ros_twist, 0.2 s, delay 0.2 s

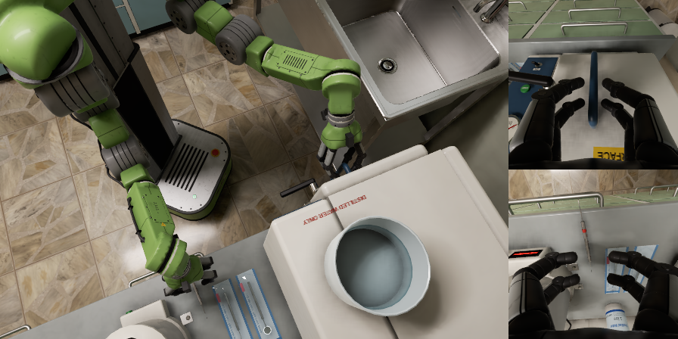R 411 -462 88, 16 -14 -98, 74 67 3, 40, tips 19 -28 131, 18 28 131, -18 28 131, -18 -28 131. L 667 -59 226, 35 -40 -85, 75 67 -1, 25, tips 18 20 147, 18 -21 147, -18 -21 147, -18 21 147. Camera 553 -421 1093, -10 30 -95, 93 38 2

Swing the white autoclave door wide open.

right_twist: {linear: {x: 0.000, y: 0.000, z: 0.000}, angular: {x: 0.00, y: 0.00, z: 0.00}}
right_gripper: {position: 0.040}
right_thumb: {thumb_x: 0.000, thumb_y: 0.000, thumb_z: 0.000}
right_index: {index_x: 0.000, index_y: 0.000, index_z: 0.000}
right_middle: {middle_x: 0.000, middle_y: 0.000, middle_z: 0.000}
right_ring: {ring_x: 0.000, ring_y: 0.000, ring_z: 0.000}
left_twist: {linear: {x: 0.000, y: 0.000, z: 0.000}, angular: {x: 0.00, y: 0.00, z: 0.00}}
left_gripper: {position: 0.010}
left_thumb: {thumb_x: 0.000, thumb_y: -0.017, thumb_z: 0.000}
left_index: {index_x: 0.000, index_y: 0.016, index_z: 0.000}
left_middle: {middle_x: 0.000, middle_y: 0.016, middle_z: 0.000}
left_ring: {ring_x: 0.000, ring_y: -0.015, ring_z: 0.000}
